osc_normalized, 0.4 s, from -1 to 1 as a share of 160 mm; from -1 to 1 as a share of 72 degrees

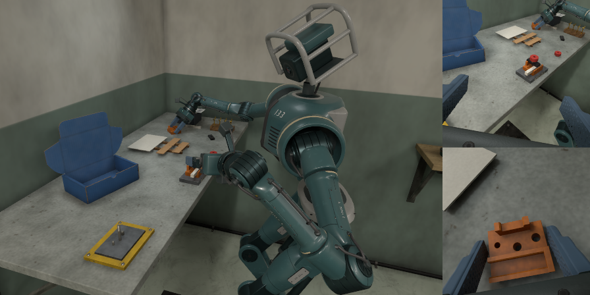R 590 -535 18, 58 37 -73, 55 -84 0, 71. L 319 277 237, 43 -84 -34, -90 -41 -14, 110. Base. Camera 261 998 585, 4 -92 -39, -100 -6 4

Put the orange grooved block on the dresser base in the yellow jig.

[-0.001, 0.000, 0.024, 0.000, 0.000, 0.000, 0.00, 0.000, 0.000, 0.000, 0.000, 0.000, 0.000, -1.00, 0.000, 0.000, 0.000]
